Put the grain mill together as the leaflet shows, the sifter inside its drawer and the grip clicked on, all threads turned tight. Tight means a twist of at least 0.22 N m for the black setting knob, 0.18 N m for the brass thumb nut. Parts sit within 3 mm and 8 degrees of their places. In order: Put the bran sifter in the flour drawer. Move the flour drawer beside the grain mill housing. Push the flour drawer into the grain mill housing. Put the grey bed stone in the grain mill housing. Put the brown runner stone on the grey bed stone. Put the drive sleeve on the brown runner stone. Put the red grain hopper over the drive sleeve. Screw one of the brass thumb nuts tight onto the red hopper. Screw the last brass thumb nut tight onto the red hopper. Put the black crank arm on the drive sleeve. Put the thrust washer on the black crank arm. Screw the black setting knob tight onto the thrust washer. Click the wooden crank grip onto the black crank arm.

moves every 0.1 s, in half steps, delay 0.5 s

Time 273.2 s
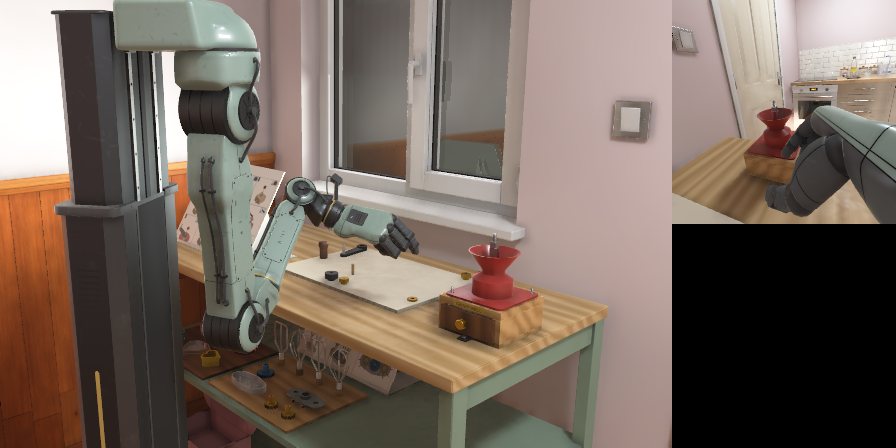C513 R533602628558573537571477434029t519522648i520590650m508552590r487548580e449620560

R470522557487468513500
R470522557487466513500
R470524557487466513500
R470524557487468513500
R470524557486468514500
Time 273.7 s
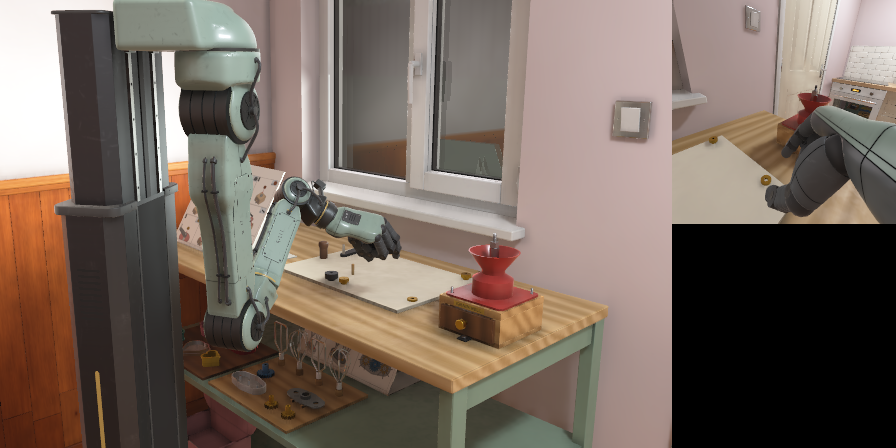C513 R523609643536584541590479462029t519522648i520590650m508552590r487548579e449620562

R468524558486468514500
R470524557487468513500
R473520552488470511500
R476518544491474511500
R481514536494480508500
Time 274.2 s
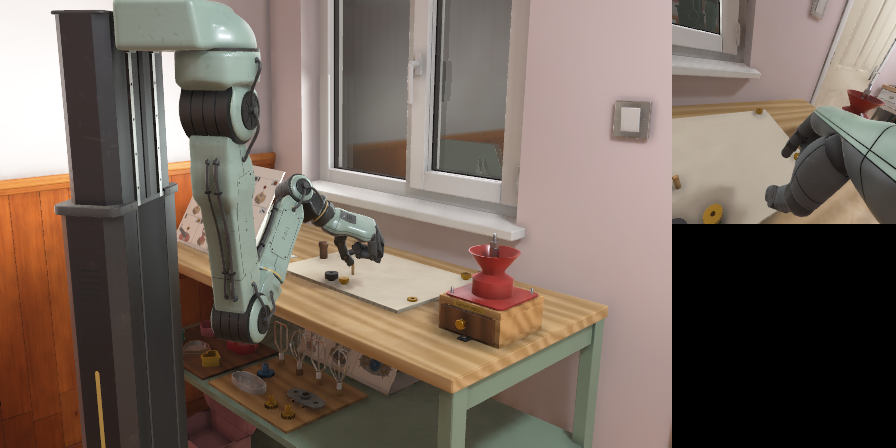C513 R512617661511593535599489498029t520522648i520590650m508552590r487548579e452619570

R488510526496486507500
R494506513
hold
R498498499500500500500
hold
